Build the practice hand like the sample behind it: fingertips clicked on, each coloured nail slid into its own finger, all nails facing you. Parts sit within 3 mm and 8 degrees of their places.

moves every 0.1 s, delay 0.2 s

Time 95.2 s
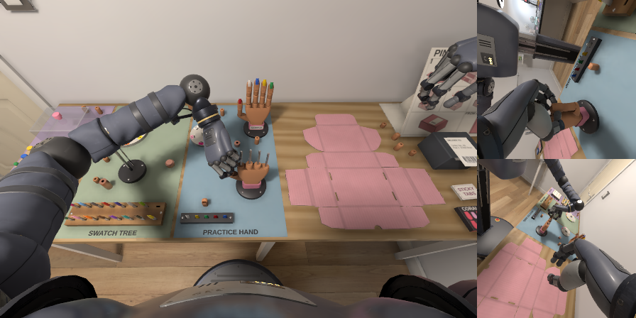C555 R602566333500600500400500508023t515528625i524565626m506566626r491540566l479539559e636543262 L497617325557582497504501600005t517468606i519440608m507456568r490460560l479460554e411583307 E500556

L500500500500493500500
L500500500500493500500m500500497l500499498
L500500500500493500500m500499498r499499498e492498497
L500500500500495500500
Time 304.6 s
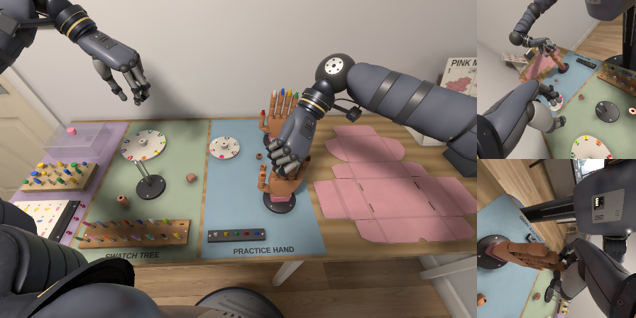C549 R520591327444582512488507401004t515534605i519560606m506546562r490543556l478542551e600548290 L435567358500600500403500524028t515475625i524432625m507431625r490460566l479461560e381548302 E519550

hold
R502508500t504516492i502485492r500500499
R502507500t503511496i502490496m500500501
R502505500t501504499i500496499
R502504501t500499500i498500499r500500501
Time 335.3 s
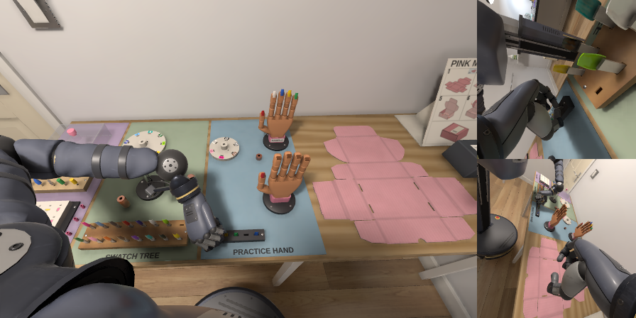C549 R629568293500600500408500540014t517526606i517567608m507544574r490540566l479539559e637542213 L487630298557582503495500600000t518464606i519448608m507457572r490460564l479461558e388568309 E519550

L500485500
L501479500i500501499
L503470502
L506463505499500500500
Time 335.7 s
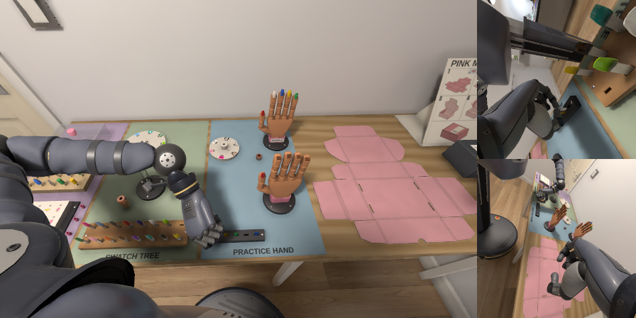C549 R629568293500600500408500540014t517526606i517567608m507544574r490540566l479539559e637542213 L487625298557582503495500600000t518463606i519448608m507457571r490460564l479461558e387566308 E519550

L514460510498499500500
L521463515497498500500e517492519
L520473515
L515483511498499500500
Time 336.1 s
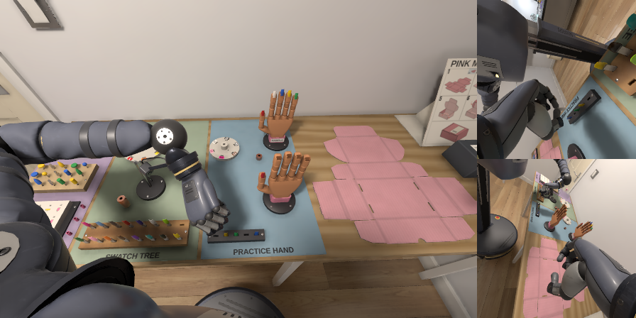C549 R629568293500600500408500540014t517526606i517567608m507544574r490540566l479539559e638542213 L492609301557582502494502600000t518463606i519448608m507457571r490460564l479461558e389563311 E519550

L513487509498499499500i500501500
L515485510498499499500
L522478516497498500500
L530470522496497500500t500499499
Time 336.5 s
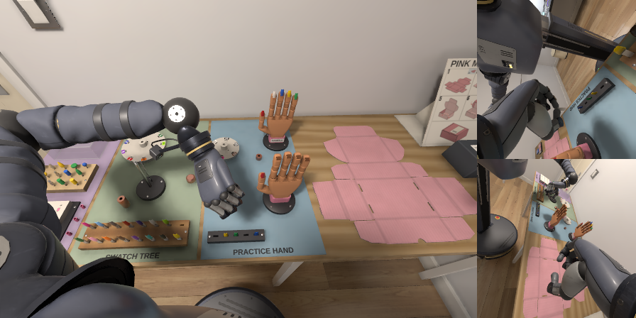C549 R629568293500600500408500540014t517526606i517567608m507544574r490540566l479539559e637542213 L499601306557582500493505600000t518463606i519448608m507457571r490460564l479461558e395561317 E519550

L536465527495497500500e534489524
L538462528495497500500
L536464526496497500500
L531469522496498499500t500499500
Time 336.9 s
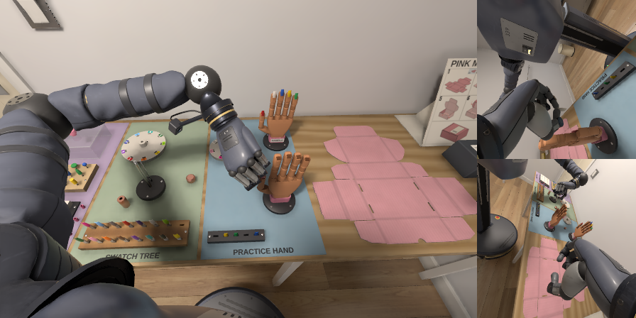C549 R629568293500600500408500540014t517526606i517567608m507544574r490540566l479539559e637542213 L514585317557582496489513599000t518463606i519448608m507457571r490460564l479461558e411557329 E519550

L522478516497498499500
L514488510
L506498505
L501505501
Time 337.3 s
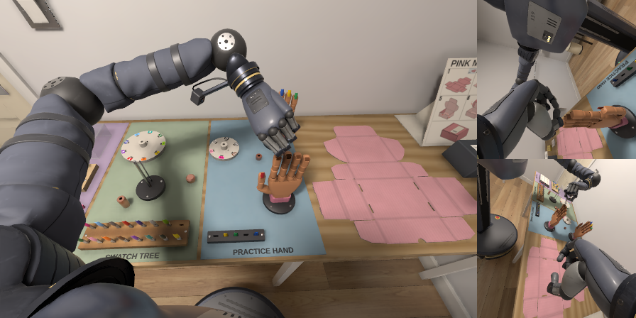C549 R629568293500600500408500540014t517526606i517567608m507544574r490540566l479539559e637542213 L524576324557582494486517598000t518463606i519448608m507457571r490460564l479461558e421555333 E519550

L499506500
L500504500
hold
hold
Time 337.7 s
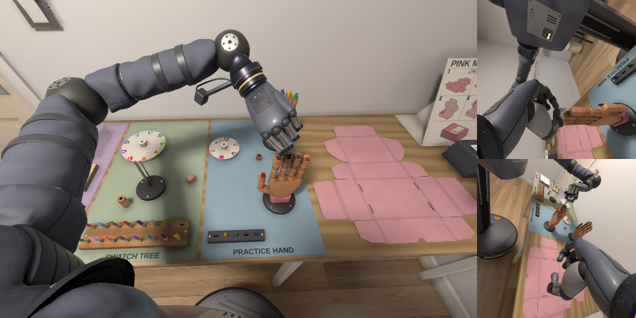C549 R629568293500600500408500540014t517526606i517567608m507544574r490540566l479539559e637542213 L525577325557582494486517598000t518463606i519448608m507457571r490460564l479461558e423555334 E519550

hold
L499500500
hold
hold
hold
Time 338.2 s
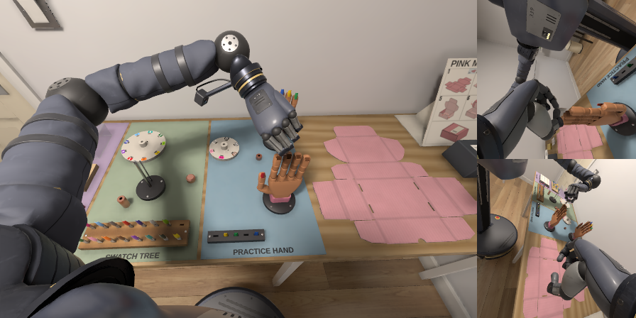C549 R629568293500600500408500540014t517526606i517567608m507544574r490540566l479539559e637542213 L525577325557582494486517598000t518463606i519448608m507457571r490460564l479461558e423555334 E519550

L500502498500505500500e503498501
L500504497500509500500
L500505498500509500500
L500506499500506500500
L500506500
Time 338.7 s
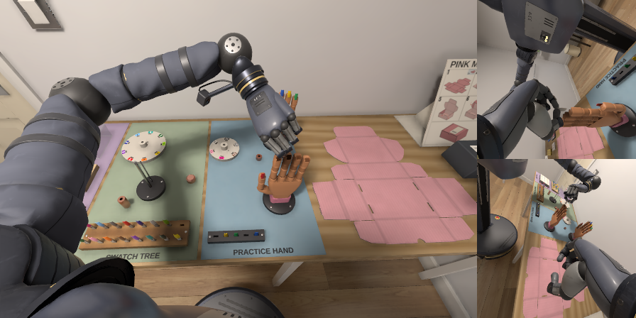C549 R629568293500600500408500540014t517526606i517567608m507544574r490540566l479539559e637542213 L525579324557582491492517598000t518463606i519448608m507457571r490460564l479461558e425556334 E519550

L499507501
L499507502
L500506501
L500505500499500500500
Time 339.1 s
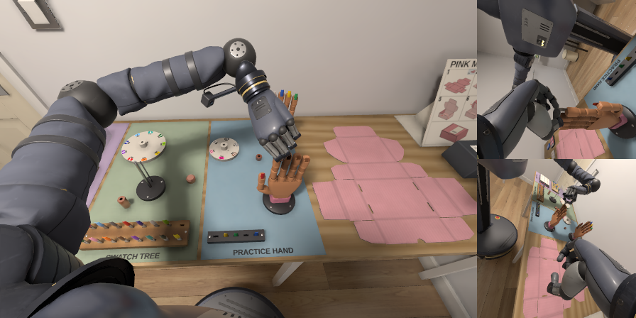C549 R629568293500600500408500540014t517526606i517567608m507544574r490540566l479539559e637542213 L525582324556582488498517599000t518463606i519448608m507457571r490460564l479461558e426558335 E519550

L500504499
L500502500
L500501500
hold
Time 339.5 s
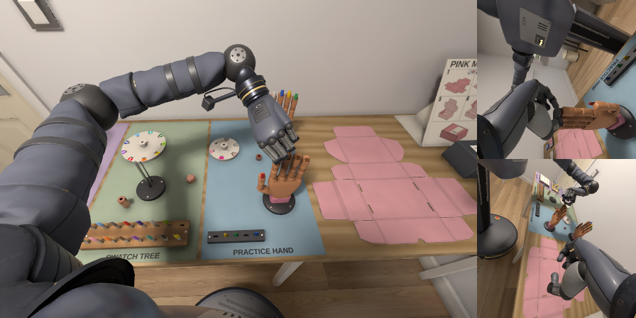C549 R629568293500600500408500540014t517526606i517567608m507544574r490540566l479539559e637542213 L525584324556581487498518598000t518463606i519448608m507457571r490460564l479461558e426559334 E519550

hold
hold
hold
hold
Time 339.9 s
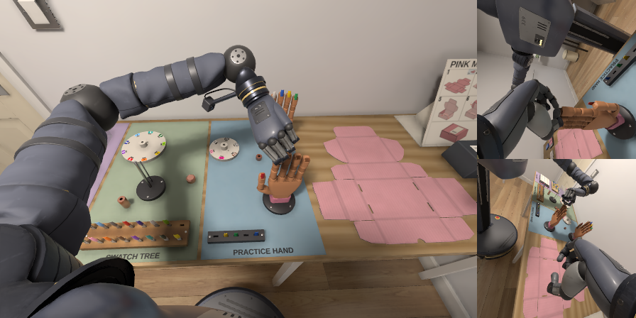C549 R629568293500600500408500540014t517526606i517567608m507544574r490540566l479539559e637542213 L525584324556581487498518598000t518463606i519448608m507457571r490460564l479461558e426559335 E519550

L500499500t500501500i500499500
Lt500503500i500498500
Lt500504500i499496500
Lt500505500i499494500
Lt500505500i499491500m500500501r500500501l500500501
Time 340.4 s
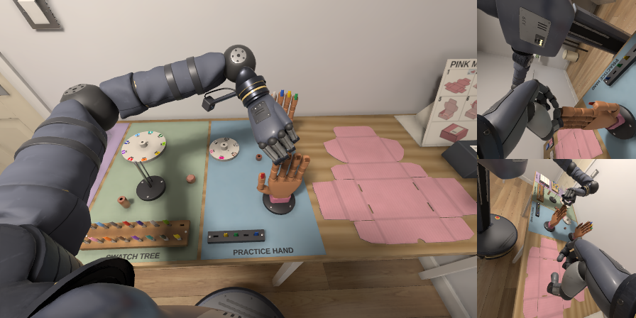C549 R629568293500600500408500540014t517526606i517567608m507544574r490540566l479539559e637542213 L525584324556581487498518598000t517465606i519447608m507457571r490460564l479461558e426559335 E519550

Lt500502500m500500502r500500502
Ll500500502
Lm500500502
hold
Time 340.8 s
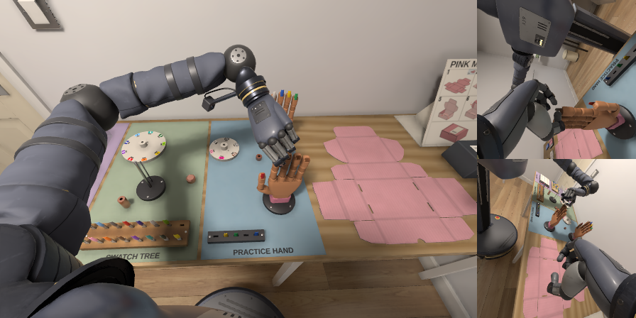C549 R629568293500600500408500540014t517526606i517567608m507544574r490540566l479539559e637542213 L525584325556581487498518598007t517469606i518438608m507457573r490460565l479461559e426559335 E519550

L499499500
L499497500
L500492500
L500490499
L496495498500500499500
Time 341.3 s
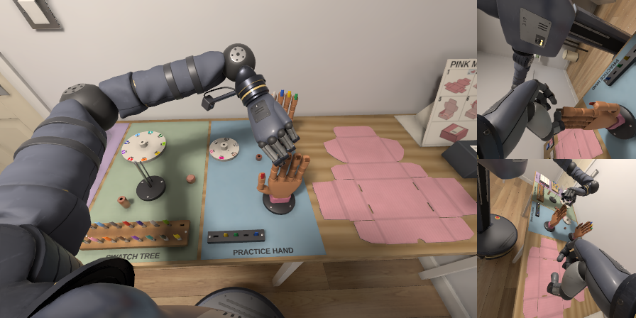C549 R629568293500600500408500540014t517526606i517567608m507544574r490540566l479539559e637542213 L525583325556581487498518598007t517469606i518437608m507457574r490460566l479461560e426559335 E519550

L489504496501500497500
L478516493502499495500e469508489
L468526489504499494500e456511482
L464534483505499492500e453515476
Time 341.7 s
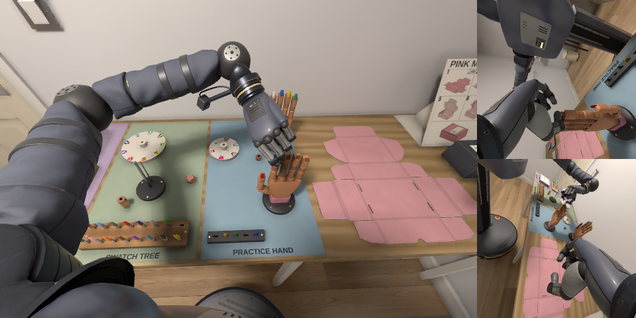C549 R629568293500600500408500540014t517526606i517567608m507544574r490540566l479539559e637542213 L521583323559580488498516599007t517469606i518437608m507457574r490460566l479461560e423559334 E519550

L467539478506499491500e452516471
L481541472506499490500e464517474
L498541467506499490500e479518481
L512542464505498491500e493520489
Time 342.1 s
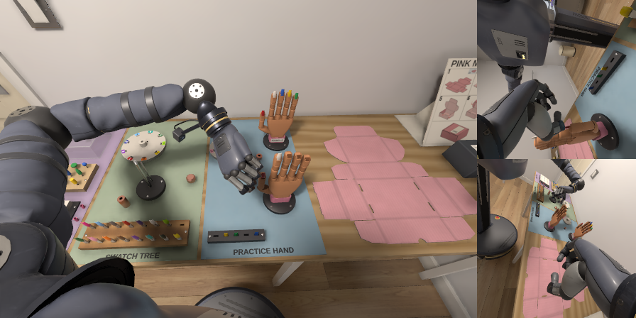C549 R629568293500600500408500540014t517526606i517567608m507544574r490540566l479539559e638542213 L508597316569573496497508600007t517469606i518437608m507457574r490460566l479461560e405564324 E519550

L518541464505498492500
L515537474504499494500
L508531486502500497500
L503524495
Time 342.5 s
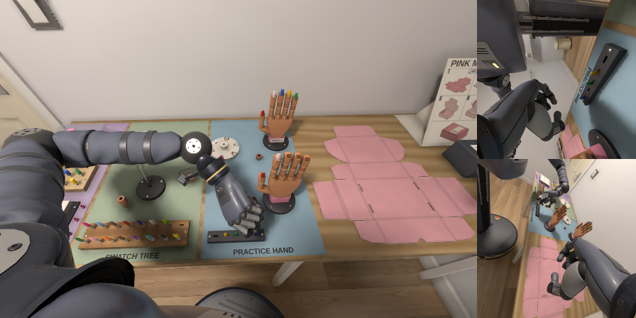C549 R629568293500600500408500540014t517526606i517567608m507544574r490540566l479539559e637542213 L513615301578563503496501600007t517469606i518437608m507457574r490460566l479461560e399573318 E519550

L500517499
L500510500
L500505500
L500502500
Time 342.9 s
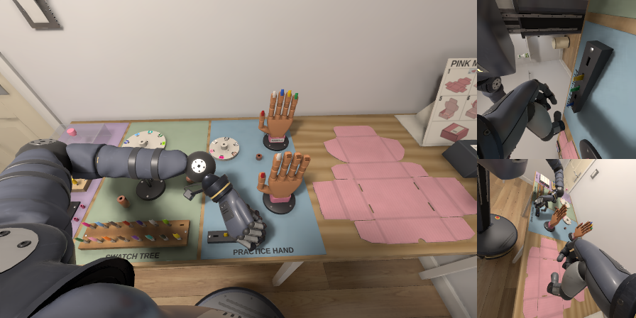C549 R629568293500600500408500540014t517526606i517567608m507544574r490540566l479539559e637542213 L515624299579562504496500600007t517469606i518437608m507457574r490460566l479461560e401579317 E519550

hold
hold
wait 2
L500505501
L500511501500500499500
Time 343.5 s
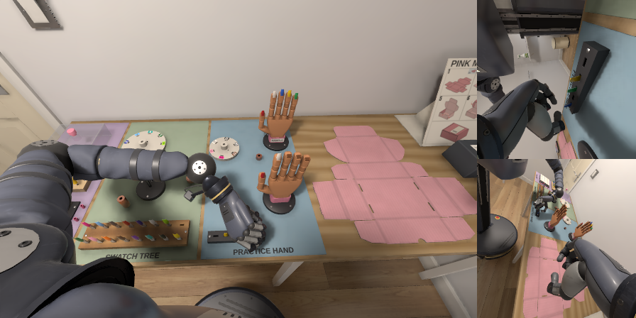C549 R629568293500600500408500540014t517526606i517567608m507544574r490540566l479539559e637542213 L515625299578562504496500600007t517469606i518437608m507457574r490460566l479461560e401580317 E519550

L500513500
L500511500
L500507500e502500501
hold
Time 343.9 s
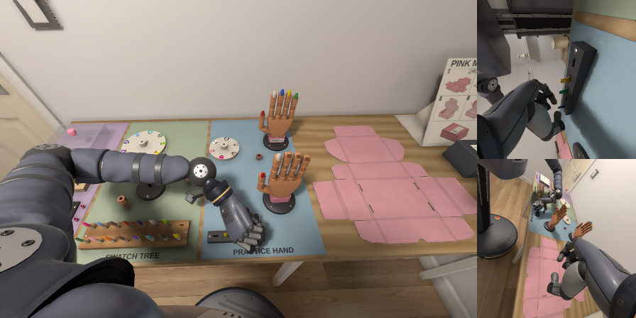C549 R629568293500600500408500540014t517526606i517567608m507544574r490540566l479539559e637542213 L515629299579561503496500600007t517469606i518437608m507457574r490460566l479461560e402582316 E519550

hold
Lt500496501i500505500
hold
Lt500496500i501505500
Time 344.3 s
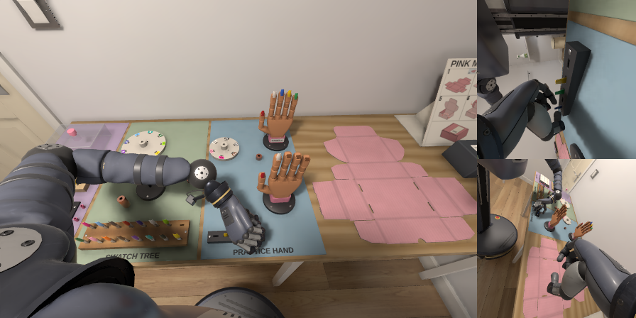C549 R629568293500600500408500540014t517526606i517567608m507544574r490540566l479539559e637542213 L515631299579561504496500600007t517469606i518437608m507457574r490460566l479461560e402582316 E519550

Li501506500
Lt500498500i501505500
Li500505500
Lt500498500i500504499
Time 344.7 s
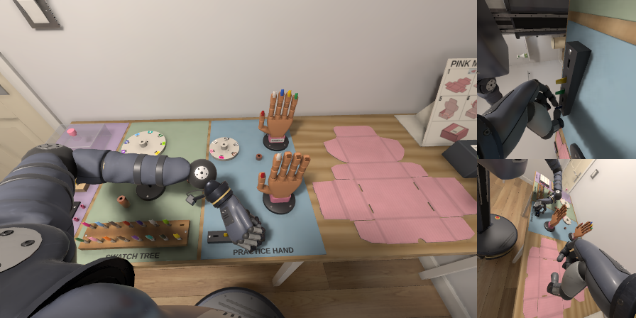C549 R629568293500600500408500540014t517526606i517567608m507544574r490540566l479539559e637542213 L515631299579561504496500600000t517464606i519445608m507457574r490460566l479461560e402582316 E519550

Lt500497499
Lt500500499i500501499
Lt500500499i500501499m500500499r500500499l500500499
Lm500500498r500500498l500500498
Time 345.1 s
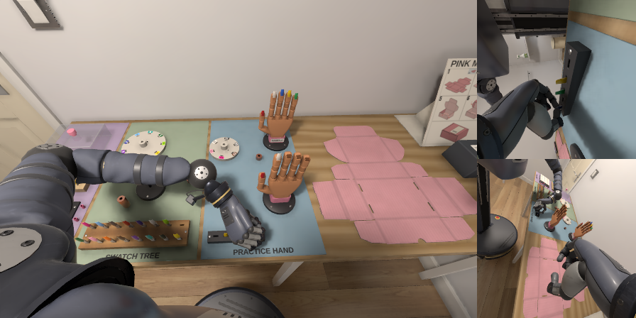C549 R629568293500600500408500540014t517526606i517567608m507544574r490540566l479539559e637542213 L515631299579561504496500600000t517463607i519448608m507457574r490460566l479461560e402582316 E519550

Li500502499
hold
Lm500500499
Lt500499500
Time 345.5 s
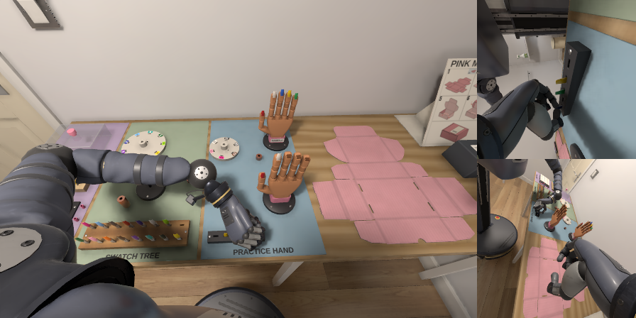C549 R629568293500600500408500540014t517526606i517567608m507544574r490540566l479539559e637542213 L515631299579561504496500600000t517463606i519448608m507457572r490460564l478461558e402582316 E519550

hold
L500497500
L500494500
L500492500
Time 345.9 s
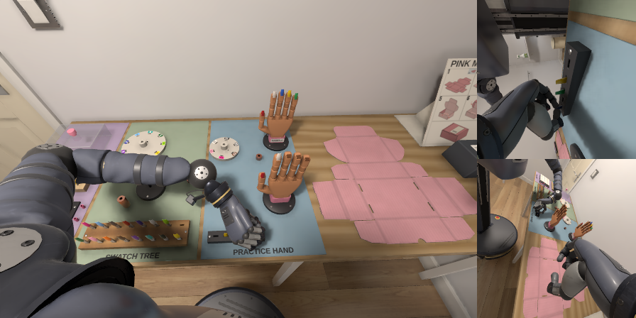C549 R629568293500600500408500540014t517526606i517567608m507544574r490540566l479539559e637542213 L515631299579561504496500600000t517463606i519448608m507457572r491460564l478461558e402582316 E519550

L500490500
L500484500
L500476501t500498499i500501500
L502463503499500500500
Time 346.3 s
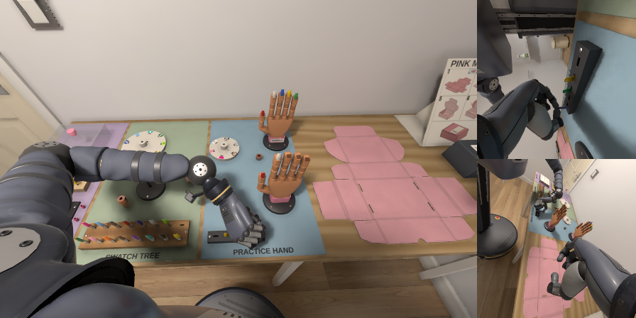C549 R629568293500600500408500540014t517526606i517567608m507544574r490540566l479539559e637542213 L515625299579561504496500600000t517463606i519449608m507457572r491460564l478461558e401580317 E519550

L504451506e500480509
L507443512498499500500e505477512
L510440516496499500500e508479513
L512441519495498500500e513479514
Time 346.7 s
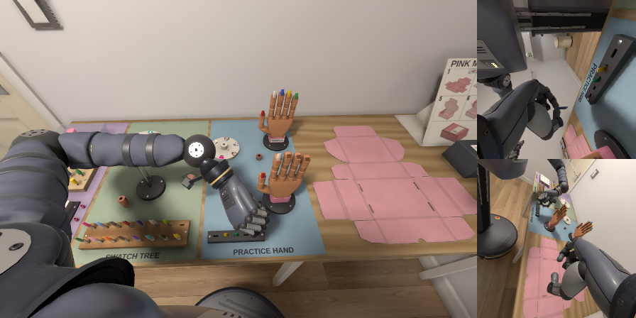C549 R629568293500600500408500540014t517526606i517567608m507544574r490540566l479539559e637542213 L516609301579561503495501600000t517463606i519449608m507457572r491460564l478461558e401574319 E519550

L513442521496498500500e516479515
L515447524495498500500e519483515
L517455527494498499500e521487514
L518471529494498499500
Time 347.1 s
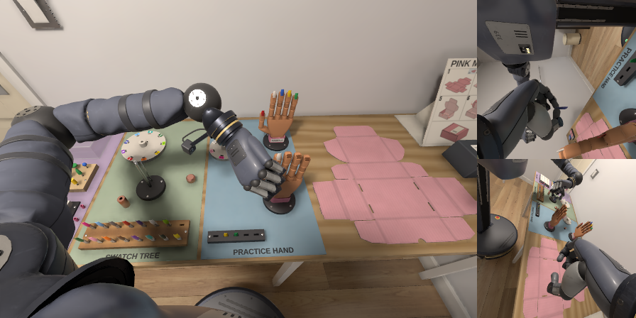C549 R629568293500600500408500540014t517526606i517567608m507544574r490540566l479539559e637542213 L521583309579562501492507599000t517463606i519449608m507457572r491460564l478461558e406565325 E519550

L517486529494498499500
L515497525495497499500
L512502520496498500500
L506505511498499500500
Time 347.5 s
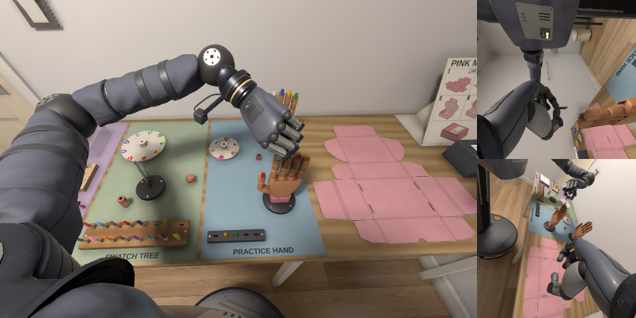C549 R629568293500600500408500540014t517526606i517567608m507544574r490540566l479539559e637542213 L529572322579561498490517598000t517463606i519449608m507457572r491460564l478461558e415561330 E519550

L502507504
L500506500
L499504500
Le499497500
